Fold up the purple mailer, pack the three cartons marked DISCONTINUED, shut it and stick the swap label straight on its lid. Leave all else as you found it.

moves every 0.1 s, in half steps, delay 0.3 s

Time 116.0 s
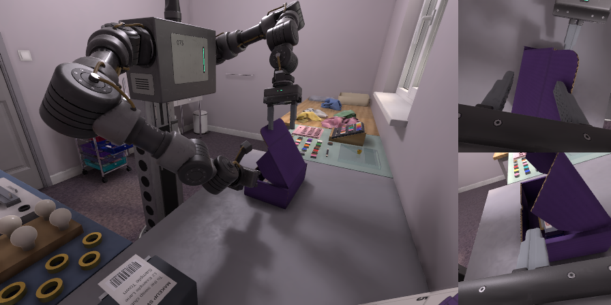C524 R522589410548538579585500447000e437521345 L542553416498592461417520552060e557464499

R500512500
hold
hold
hold
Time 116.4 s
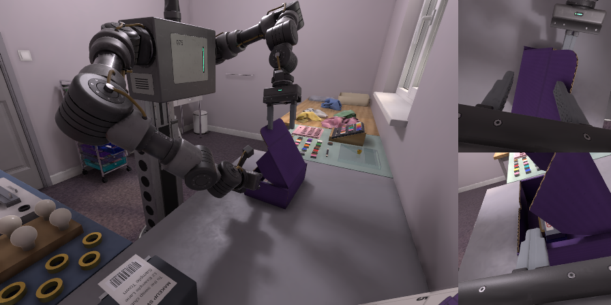C524 R524593413549537579585499448000e440525347 L542553416498592461417520552060e557464499

L501500498
L492506504
L475518514497500498500
L463530523495500494500
L459532525492500487500
L465536521490498483500
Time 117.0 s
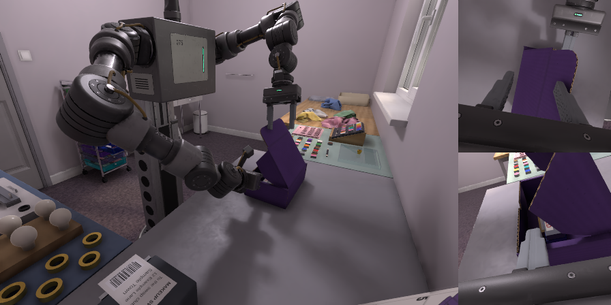C524 R524593413549537579585499448000e440525347 L541553417499592461417520552060e557464499

L469542519487500478500e486512472
L479548512488500479500e487522468
L492558504e496540475
L508564496502500504500e509552492
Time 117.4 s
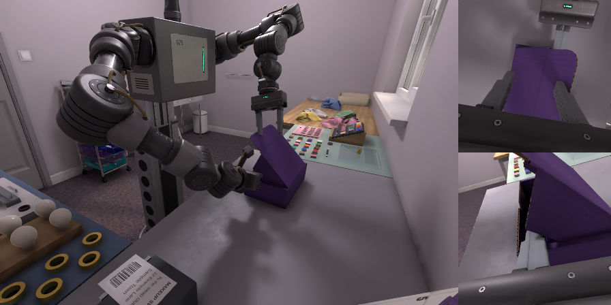C524 R524593413549537579585499448000e440525347 L534559421507589456419531550060e558467498

L521562488511500516500e516552505
L526550485515500521495e514544505
L526538485513500520500
L520524487509500514500
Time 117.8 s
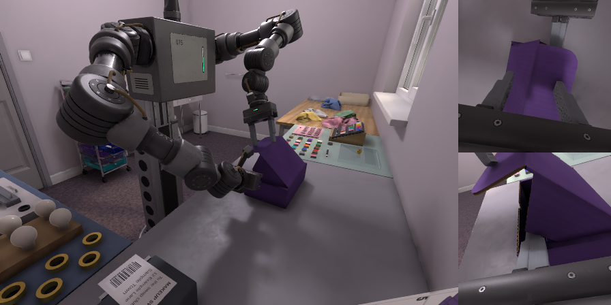C524 R524593413549537579585499448000e440525347 L531570423514586451422539548059e557473493

L513512492
hold
hold
L505502496498500499490
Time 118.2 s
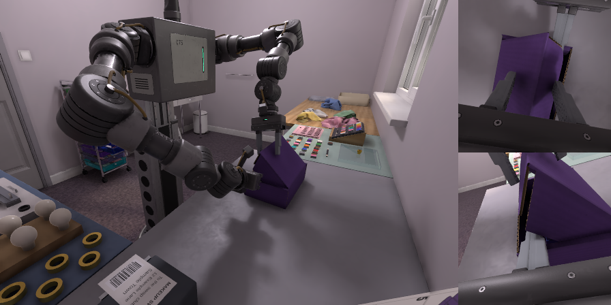C524 R524593413549537579585499448000e440525347 L536578420501592460417523551055e559480494

hold
hold
hold
hold
hold
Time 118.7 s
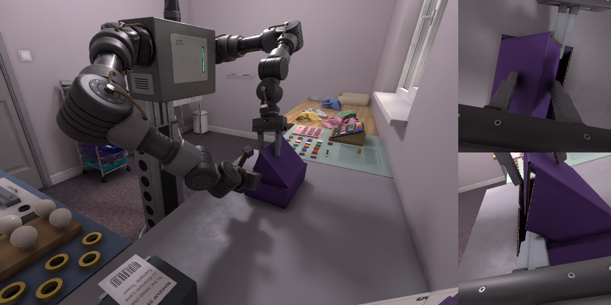C524 R524593413549537579585499448000e440525347 L536578420501591459417524551046e559481495

R493498482
R485484467
R473468445500502503500 L503504500
R467454431502506507540 L500510503499500494497
R469454415508522523500 L491526508488500479500
R470466406516540539500 L483542513479500462496
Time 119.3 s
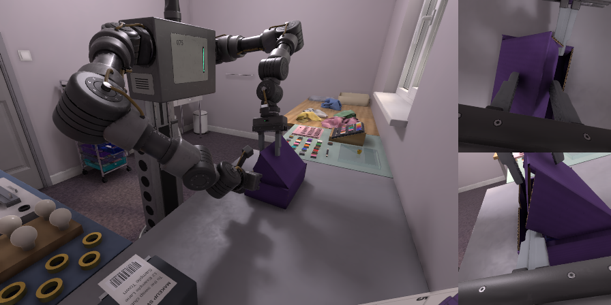C524 R523592410549538579585500448000e438524346 L536578420501591459417524551046e559481495

R462480407520548544500 L479550515475500457500
R447492414522550541500 L480548513481500466500e479560467
R435500427524550538500 L483530510498500496500e500540497
R424504434527548535500 L486514509517500527500e516506519
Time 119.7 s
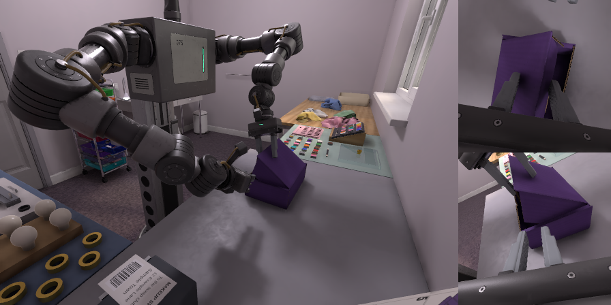C524 R516583393555541573575515435028e424515342 L534582421514586451422540548043e558484492

R419504438527548530500 L490506510531500553500e525488533
R419506438528548526500 L488508509538500563500e522500531
R419506435531548523500 L488518506535500561500e515520521
R420508433536548519500 L491528506531500553500
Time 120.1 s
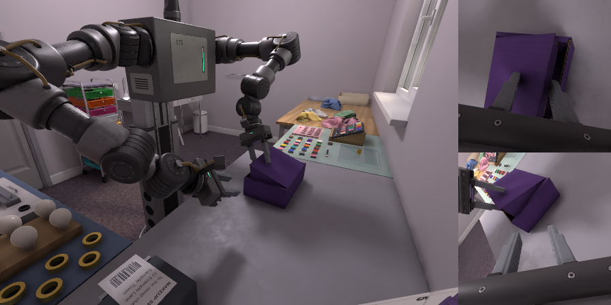C524 R502583377566547559539546420040e404511341 L531588423519584449424546547043e557491490

R422506435537546515500 L492528504521500535500
R421506432539548514500 L496520502513500522500
R421504432540548512500 L496508502
R422504435539548511500 L502492501
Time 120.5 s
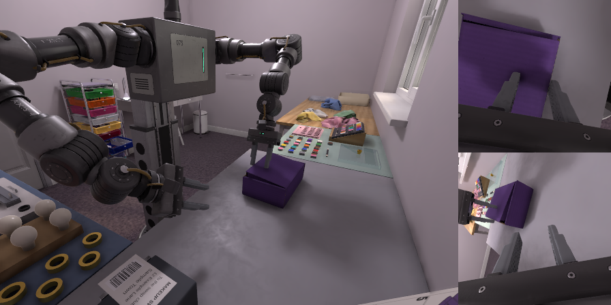C524 R485584364576547544502567426040e386506345 L528591425483594471415501552043e560493494

R420506433540546510500 L503460502499496494500
R421506432542544506500 L515432506500486490488
R421506432546544502500 L545434526506454495500
R422506435547544497500 L577456547514418501500
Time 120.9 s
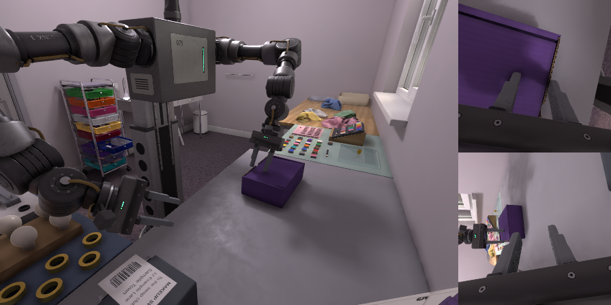C524 R467585348586544527471585456040e373501350 L528592425474594476415490552042e560493494

R423506433548544493500 L600466559516396505500
R429504438547540490500 L610470564514392508500e530478567
R456502465532524491500 L602470560510396507500
R484502488 L597466557506400505500
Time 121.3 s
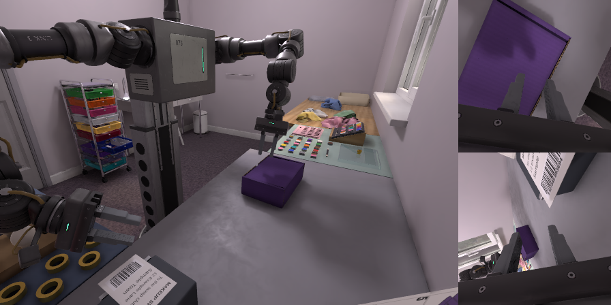C524 R449586333592538512462593498040e371502350 L539580432488596474401491512030e566486505

L591466555503402502500
L585468553500406503500
L553480532499440502500
R500500500 L520494513
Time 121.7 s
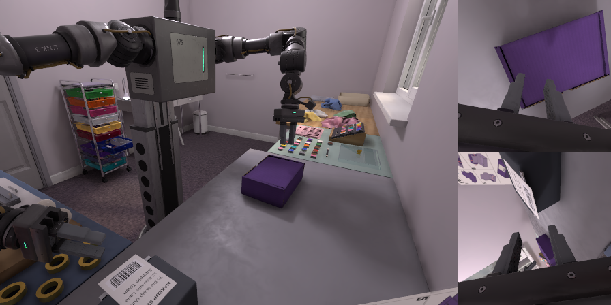C524 R441587327595532505468593520040e373507350 L561573444502597476420487441030e571482518

hold
L498500499501500498500
hold
L500500500
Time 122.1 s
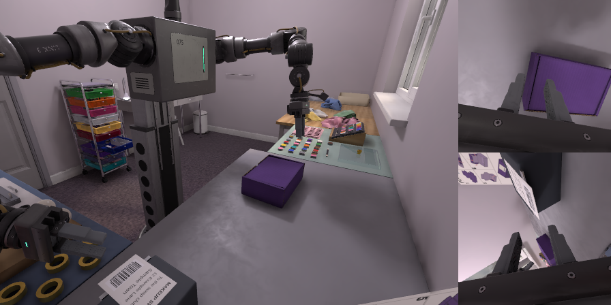C524 R442586327595532505468593520040e373507350 L570570450509597478446486417030e572481522

hold
hold
R502500501
R500498503
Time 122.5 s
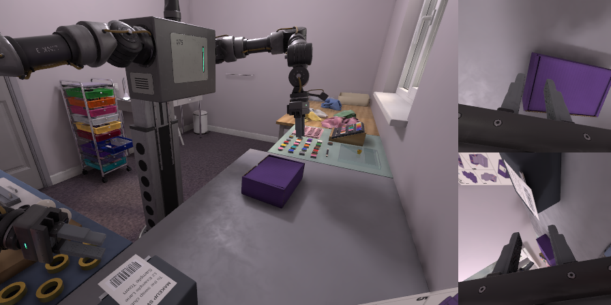C524 R441587327595531505468593520040e373507350 L570570450510597478446487417030e572481521

R500498503
hold
hold
hold
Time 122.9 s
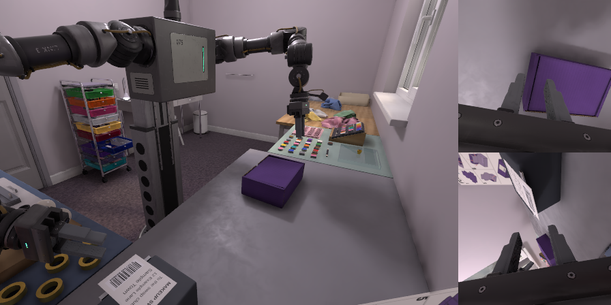C524 R442587327595531505468593520040e373507350 L570570449510597478446487417030e572481521

R525518486500502500500
R549532474500504500500
R555528473e538538489
R543516475
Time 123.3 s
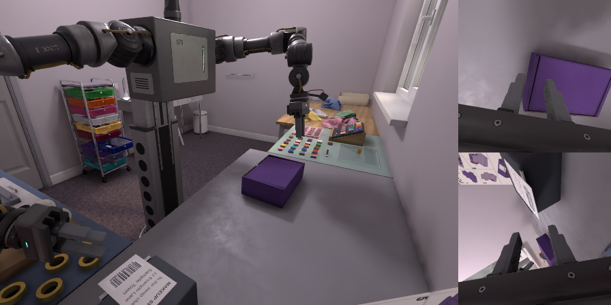C524 R442587327595532505468593520040e373507350 L570570449510597478446487417030e572481521

R533504479
R523500485500502500460
R514500491
hold
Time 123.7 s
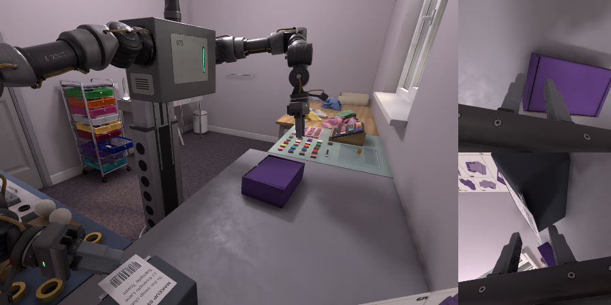C524 R452592321595531504469593520040e380514348 L570570449510597478446487417030e572482521

hold
hold
hold
R495504504
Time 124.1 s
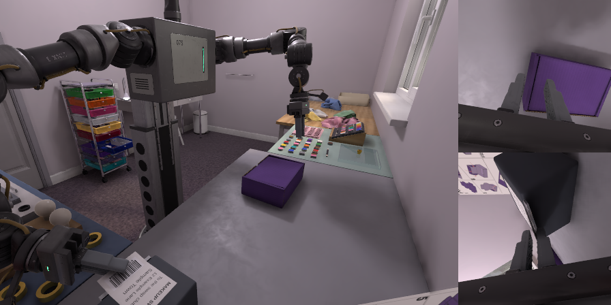C524 R455592320595531503469593520003e382515348 L570570449510597478446487417030e572481521

R482498511
R466488522
R448464534
R444440536
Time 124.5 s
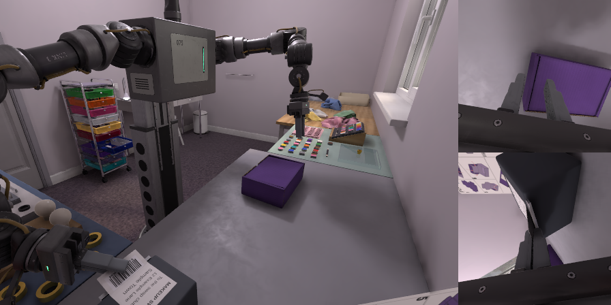C524 R455591319595530503470593520000e382515348 L570570449510597478446487417030e572482521

R453432533
R476442532
R518458546
R558476570
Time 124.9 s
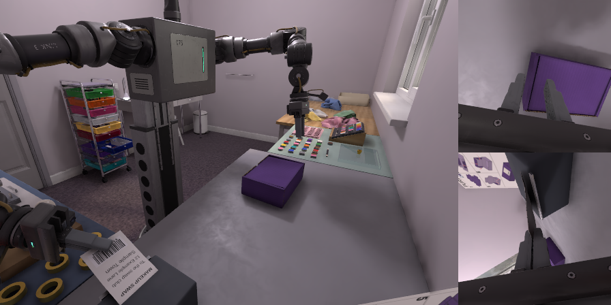C524 R444583326595531502469593521000e373505350 L570569449510597478446487417030e572482521

R592486601
R608490617
R611494619
R604496614
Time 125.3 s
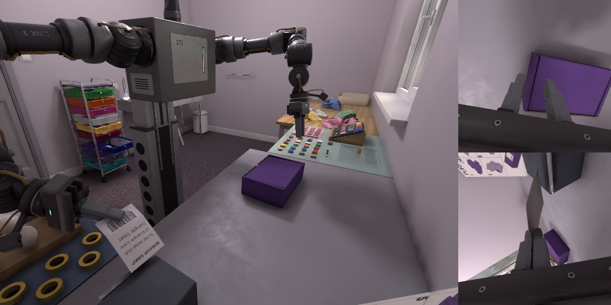C524 R454575341595531502469593521000e366495353 L570570449510597478446487417030e572482521

R599498608
R597500604
R594500602e581572478
R594498602e596578481
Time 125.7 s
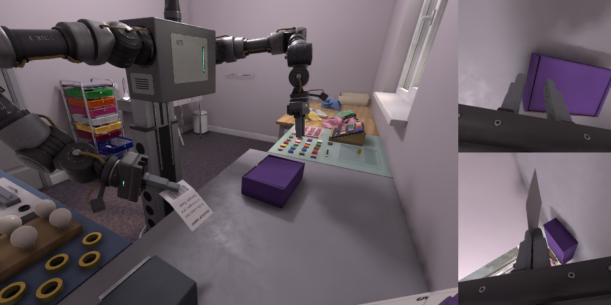C524 R477574365595531503469593520000e374504349 L570570449510597478446487417030e572482521

R594498602e604586490
R592502601e610592502
R589500595
R585500593 L495500494
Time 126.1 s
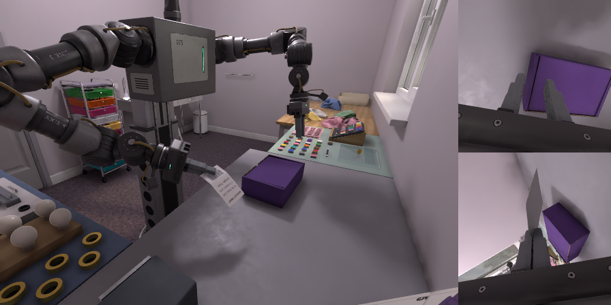C524 R494574383595531503469593520000e387516346 L570570449510597478446487417030e572481521

R579502588 L475506459504500498500
R577506584e605574543 L452512420509500494500e461500391
R573510576 L439516398510500493500e443502366
R570514574 L435516392510500493500e431508367
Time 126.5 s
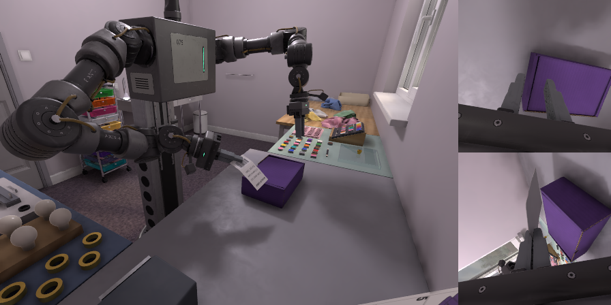C524 R513574403595531503469593520000e411535349 L569570448510597478446487417030e572481521

R565516573 L438516399510498493500e419514371
R562514571 L443514408510500493500e414514384
R538508543 L464508444
R512502514 L487502478501500498500
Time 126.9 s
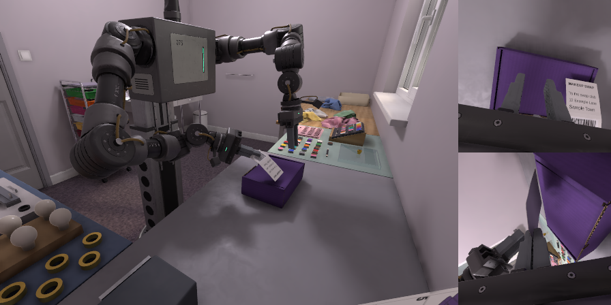C524 R531577421595531503469593521000e436553362 L555574425515598487446497416030e556483489

hold
R499500502500498500500
hold
hold
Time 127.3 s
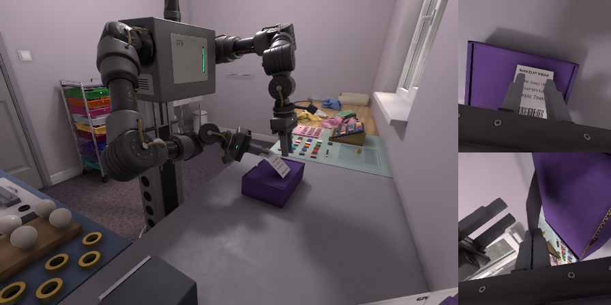C524 R536578427595531503469593521000e442556367 L550575417517598490446500416030e548485480

hold
R500500500
hold
L500498503
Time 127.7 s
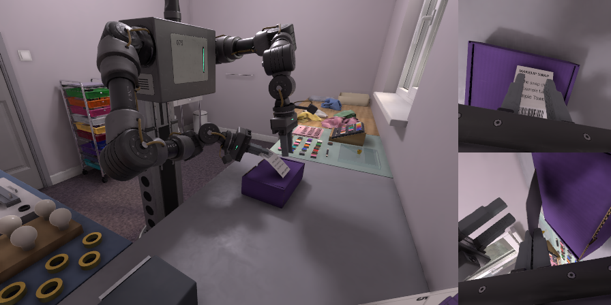C524 R535578427595531503469593520000e442556367 L550575417517598489446500416030e549485480

hold
hold
hold
R500514503 L498506499
R501528506 L497516498
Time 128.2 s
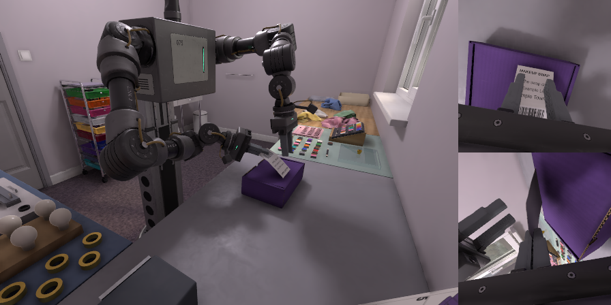C524 R536578427595531503469593520000e442556367 L550575418517598489446500416030e549484481

R497538508496500495500 L497532500
R492540507492500487500 L500542500
R490540507489500484500 L500552500
R491534506489500484500 L499558502
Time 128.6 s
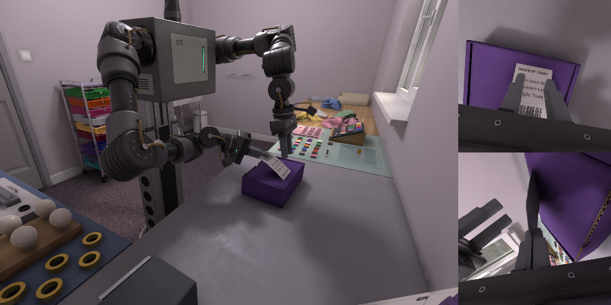C524 R536582427595531503469593520000e442557368 L550577417517598489446500416030e548486480

R493518502 L499556502
R496506502498500496500 L500548500
L498534499
R500500500500500500512 L499522502
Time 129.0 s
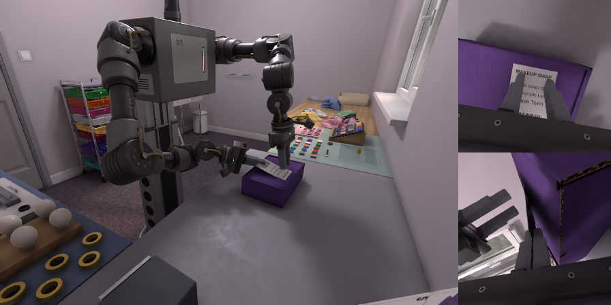C524 R534590429598521502479597513000e438564373 L550588418517598489446500416030e548493479

hold
hold
hold
R500500500
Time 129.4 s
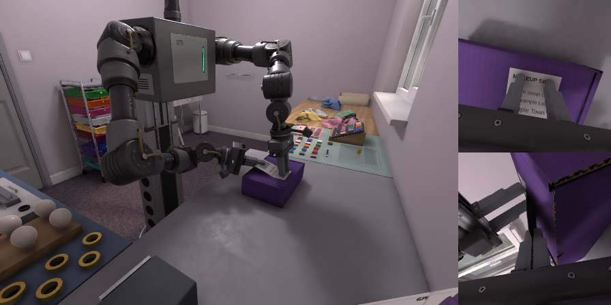C524 R533590429598520502480597513013e437565374 L550594417517598489446500416030e547498478

R492498507
R479494515
R460488528502500504500e482516514
R442482532505498506540e472516511
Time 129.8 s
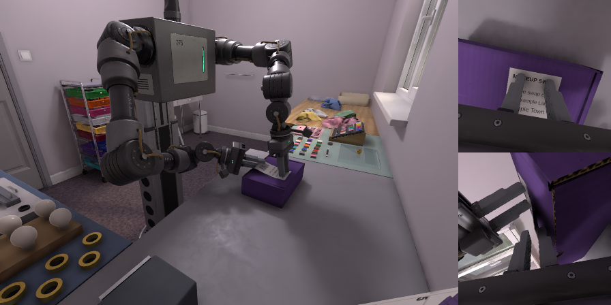C524 R533590429598520502480597513012e437565374 L550594417517598489446500416030e547498478

R430470513508488506540e459486472 L499498502
R428462487510480503540e447444426 L494488505
R436460458510478500531e445412402 L469488519
R446466445510480500500 L445496534
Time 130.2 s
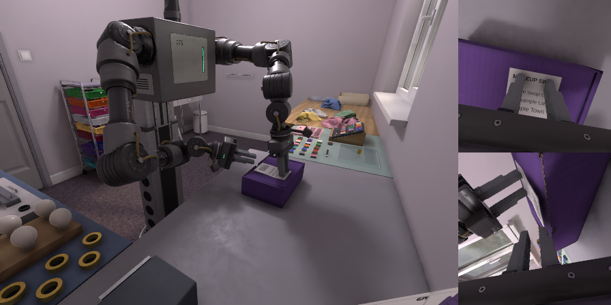C524 R521586435597524506475596515029e430566374 L550594418517598489446500416030e547498478

R452470437507482500500 L453512530
R454472431507484500500 L479520515
R454476424504486501500 L496518505
R457484424504490501500
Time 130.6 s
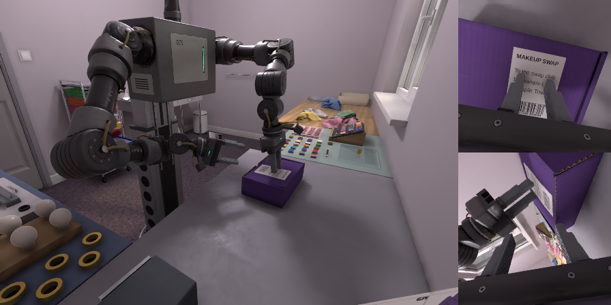C524 R511579426595523519473595518060e422553360 L542593422517598489446500416030e549497480

R472492450e456440475 L499510502
R490498480 L499508502
L499498502
L494488505
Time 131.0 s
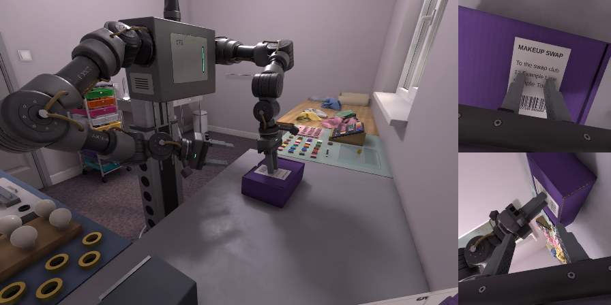C524 R501575411593523527471594519060e406532347 L541594423517598489446500416030e549498481

L470486517
L449494532e502490501
L457512528
L479522515
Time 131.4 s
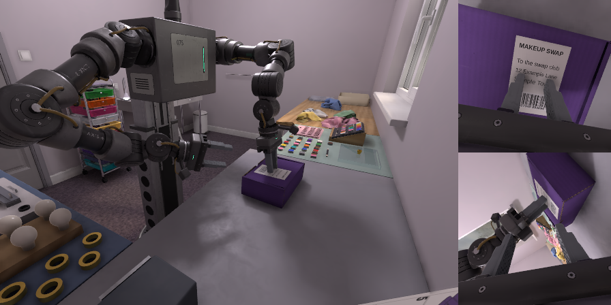C524 R501575410593523528471594519060e405529346 L539592425517598489446500416030e550497481

L494520505
hold
hold
L500506500
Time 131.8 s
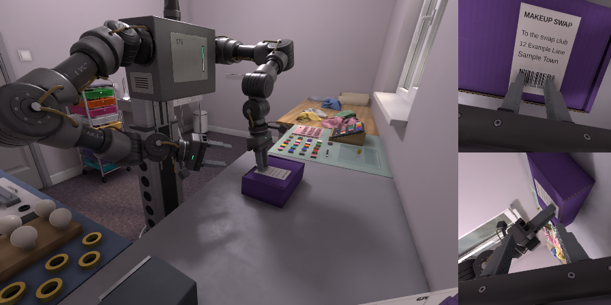C524 R500575410593523528471594519060e405528346 L533594428517598489446500416030e550498481

L500486500
L500458503500500500540
L504418511496500502500
L508394523494502505500
L521392543491502508500
L532402558489502512500
